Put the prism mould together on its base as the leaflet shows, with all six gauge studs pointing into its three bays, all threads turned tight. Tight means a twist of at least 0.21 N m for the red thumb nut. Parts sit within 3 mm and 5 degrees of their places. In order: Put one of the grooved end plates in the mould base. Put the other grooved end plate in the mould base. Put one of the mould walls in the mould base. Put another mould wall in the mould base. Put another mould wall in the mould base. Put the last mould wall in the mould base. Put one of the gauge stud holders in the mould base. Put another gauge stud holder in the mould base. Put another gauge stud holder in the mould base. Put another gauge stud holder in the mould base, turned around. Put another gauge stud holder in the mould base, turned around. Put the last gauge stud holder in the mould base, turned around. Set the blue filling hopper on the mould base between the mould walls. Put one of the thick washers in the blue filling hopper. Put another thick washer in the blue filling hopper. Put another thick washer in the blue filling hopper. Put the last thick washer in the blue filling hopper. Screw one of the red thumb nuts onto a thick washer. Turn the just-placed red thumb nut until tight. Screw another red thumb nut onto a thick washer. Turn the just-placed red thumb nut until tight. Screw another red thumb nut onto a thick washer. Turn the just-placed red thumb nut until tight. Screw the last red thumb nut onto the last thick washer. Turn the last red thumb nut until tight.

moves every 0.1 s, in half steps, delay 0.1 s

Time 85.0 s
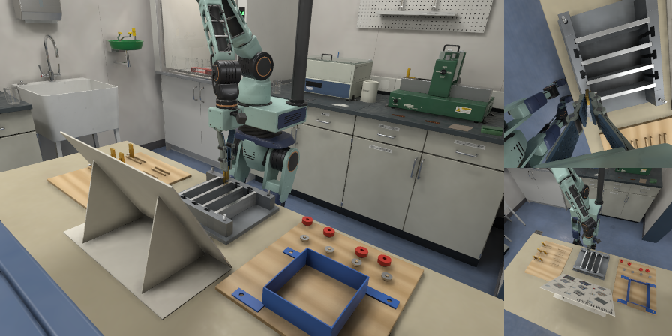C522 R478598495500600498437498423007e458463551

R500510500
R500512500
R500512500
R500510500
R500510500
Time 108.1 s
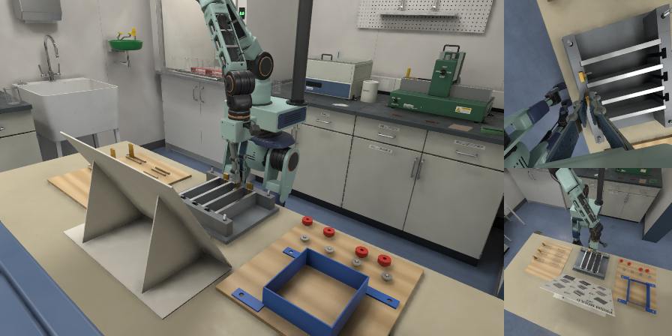C522 R488603487500600499436500423007e460469540

R500504500
R500502500
hold
hold
R500502500500500500515
hold
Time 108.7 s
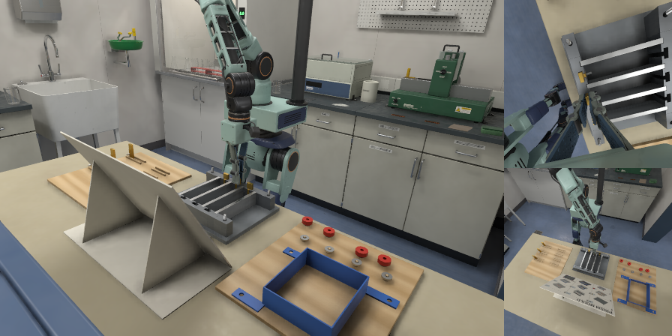C522 R488604487500600499436499423007e460469540

hold
hold
hold
hold
R500476500
R493454505
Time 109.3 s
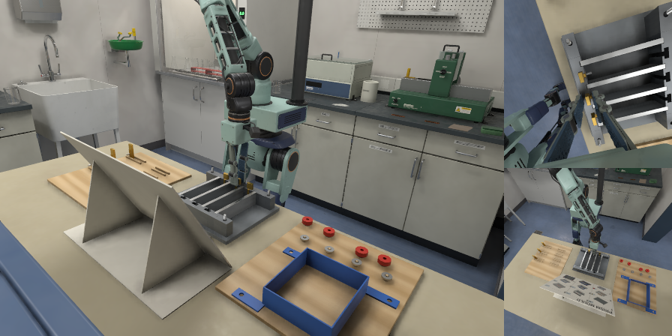C522 R488603487500600499436500423022e461468541

R462448526
R426458547
R403476562
R392494569e461484577
R386500573e461490577
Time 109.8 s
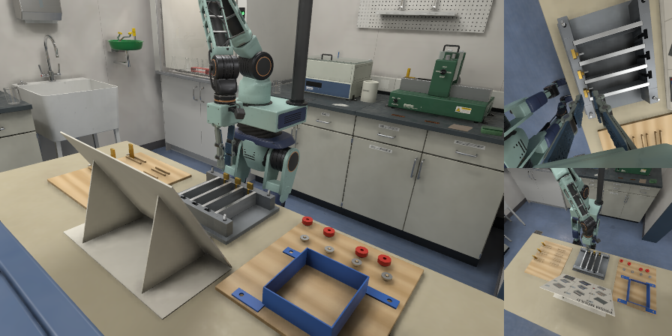C522 R471593498500600499436499423022e454460560

R387500575e466494574
R388500573
R387500572
R387502572
R388502570
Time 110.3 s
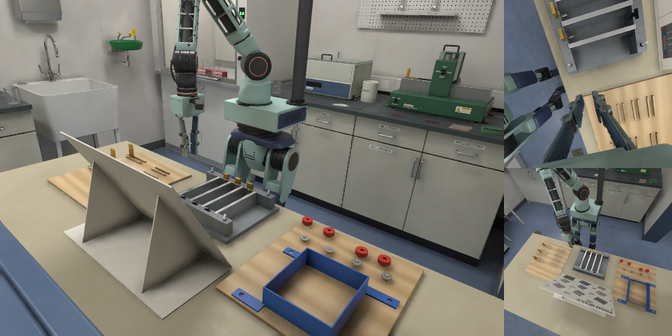C522 R440593518501600499436499423022e446459580

R386500573
R386500573e473518563
R386500573e472522560
R388500570e473524553
R388500570e473528551
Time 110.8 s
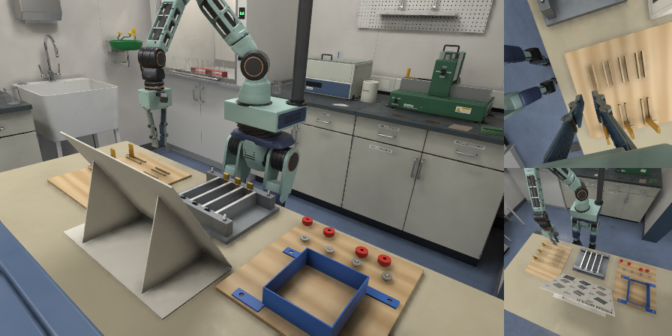C522 R408593539501600499436499423022e438465598

R393502567e473530545
R407504560e475530536
R427508549
R449514533
R468518520
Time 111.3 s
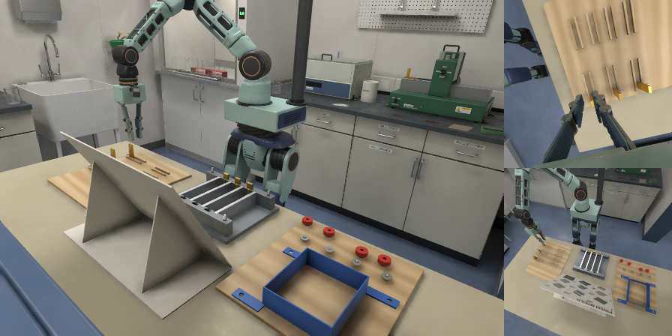C522 R383594555501600499436500423022e431473607

R484516507
R493512502
hold
R500502500
hold
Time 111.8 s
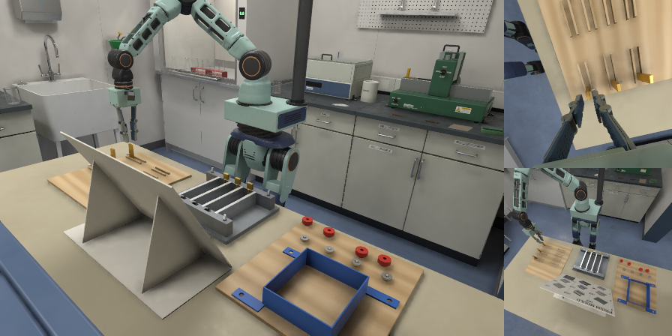C522 R380597557500600499436499423022e430475607

hold
hold
R500514500
R500526500
R500530500500498500500
R500526500
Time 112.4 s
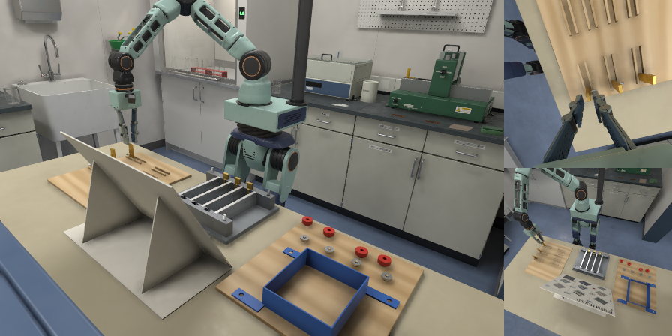C522 R380601557500600499437499423022e428477607

R500516500
R500510500
hold
hold
hold
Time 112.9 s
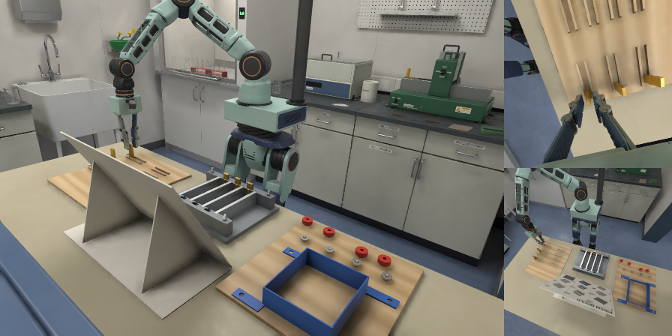C522 R380605557500600499437499422022e427479606

R500500500500500500478
hold
hold
hold
hold
hold
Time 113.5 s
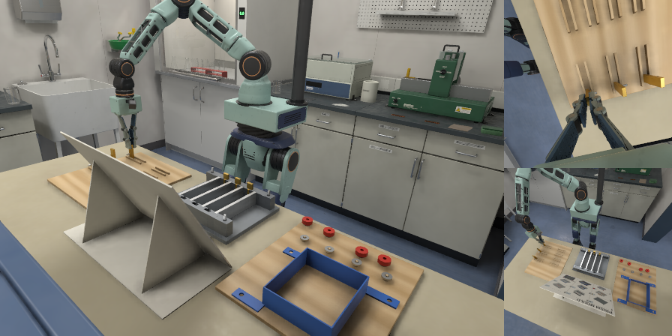C522 R380605557500600499437499422007e427479606

R500488500
R500468500
R500448500
R500436500
R505430494500506500500
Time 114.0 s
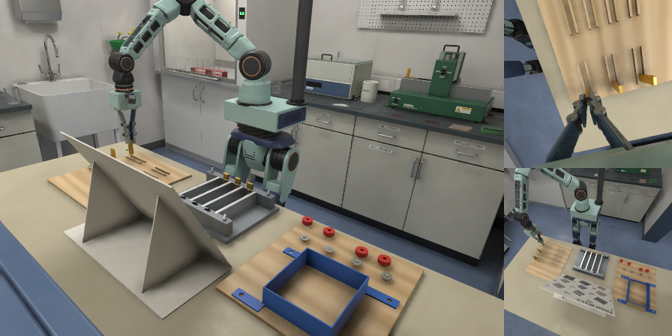C522 R380596557500600499437499422007e431473607

R515430482500518500500e534464494
R532444459500536500500e531464476
R550472435501556498500e524468450
R561494418501568498500e520474433
R565500414501574498500e523478430
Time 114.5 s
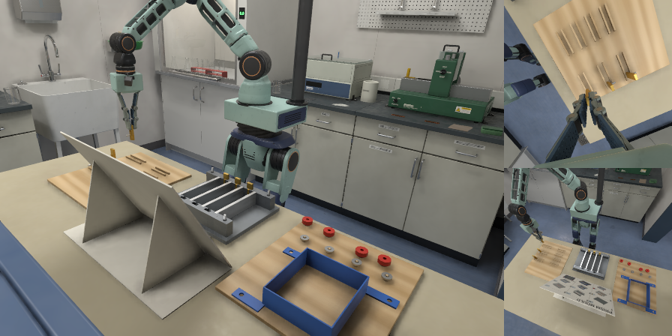C522 R389583546499600499415499448007e439464597

R567498415500576500500e523480433
R565498416500576500500e524482434
R567500415498576499500
R565500416498574499500
R567500415500574500500
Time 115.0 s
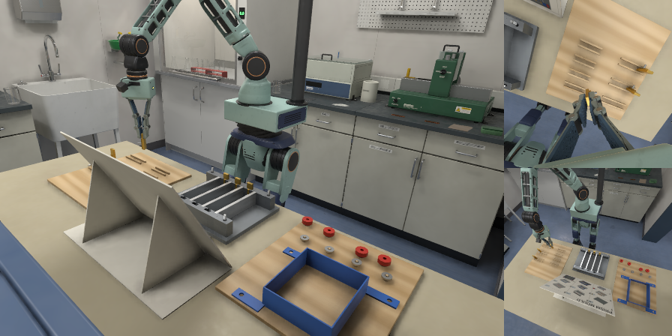C522 R407583522500600500402500517007e446460578

R564498415500574500500
R565498414498576499500
R565500416498574499500
R567500415500576500500
R565500416500574500500e529510441
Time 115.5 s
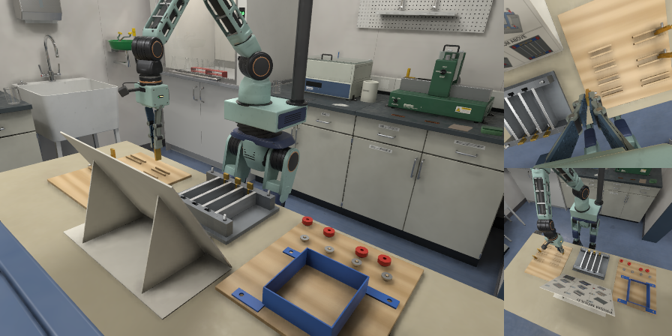C522 R427583496500600500443500582007e454460560

R567498415499574502500e531512442
R565498416499574502500e533514442
R567500415498576499500
R565500414498576499500
R565500416499574502500
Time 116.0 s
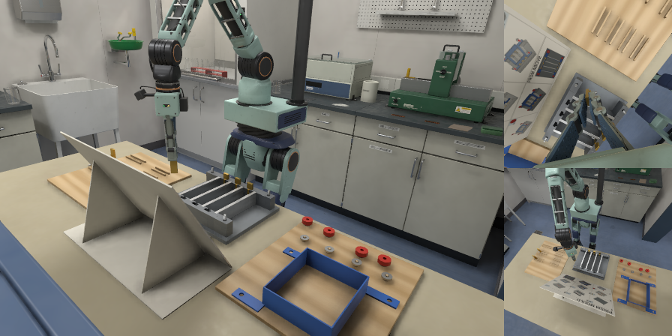C522 R443583475501600500503500600007e464465543

R565500416499574502500
R556506427499564502500
R546516439498554499500
R532526459498536499500
R515532479499518502500
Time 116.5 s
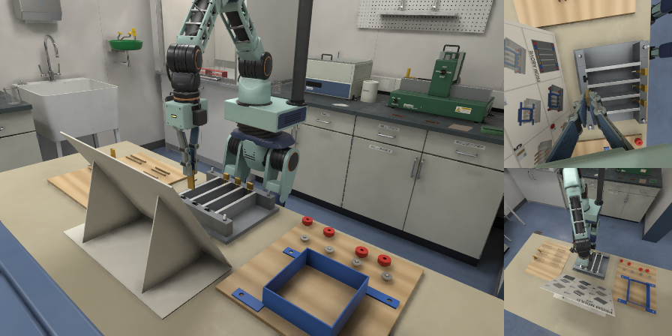C522 R459587454501600500561500580007e473473529

R505528494499508502500
R501520498
R500508500498500499500
hold
hold
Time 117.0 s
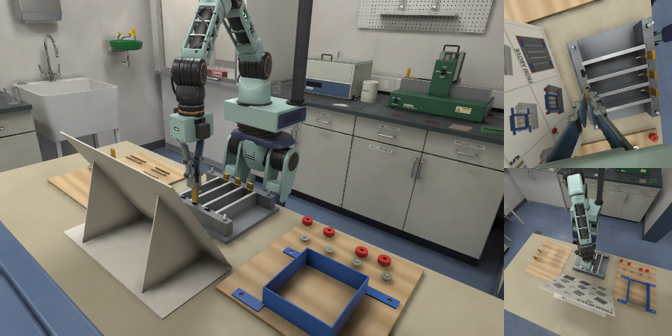C522 R460591453500600499563500577007e474475527

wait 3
R500502500
R498506499502500501500
R498508499
R500510500502500501500
R500510500
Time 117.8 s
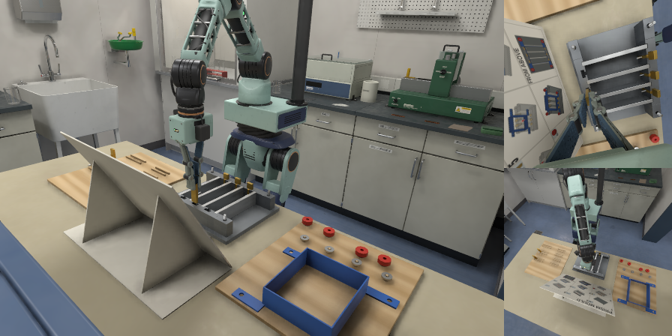C522 R460593453500600500563500577007e474476526

R500510500
R500510500
R500510500
R500512500
R500512500
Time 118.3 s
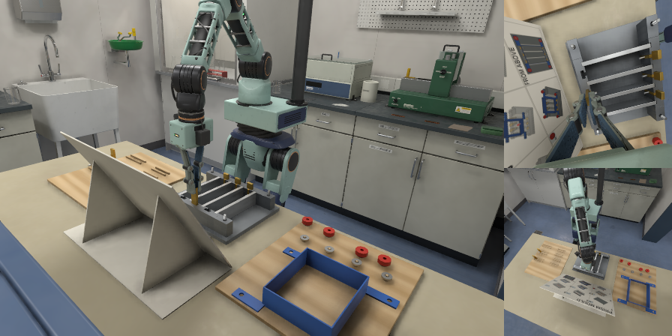C522 R460596453499600500563500577007e474478525

R500510500
R500510500
R500510500
R500510500
R500510500
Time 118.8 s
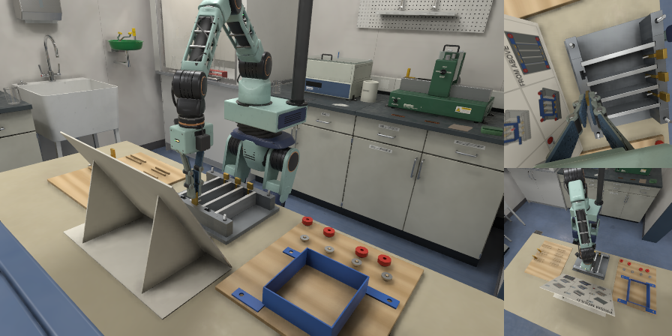C522 R460599453499600500563500577007e474479524

R500510500e491506498
R500512500
R500512500
R500510500
R500508500
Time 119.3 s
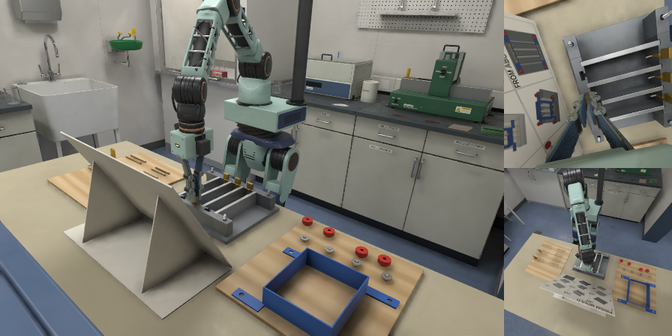C522 R460602453499600500563500577007e472481523

R500506500
R500504500
R500504500
hold
hold
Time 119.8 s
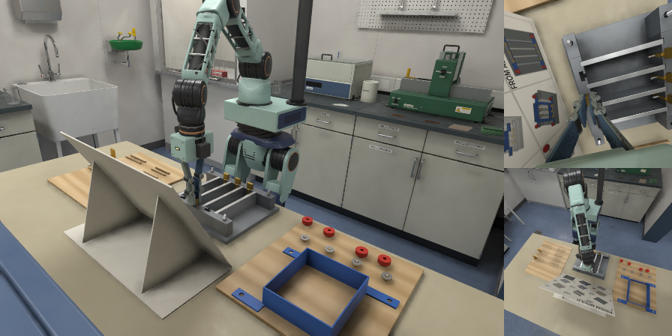C522 R460604453499600500563500577007e472482522

R500502500500500500515
hold
hold
hold
hold
hold
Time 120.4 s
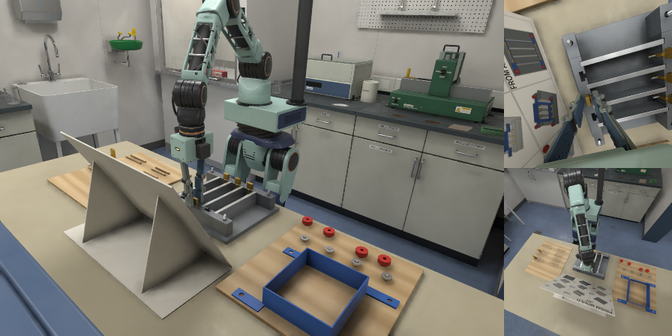C522 R460604453499600500563500577022e472482522

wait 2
R499476502
R494454508
R467450533
R438460560
R417476579
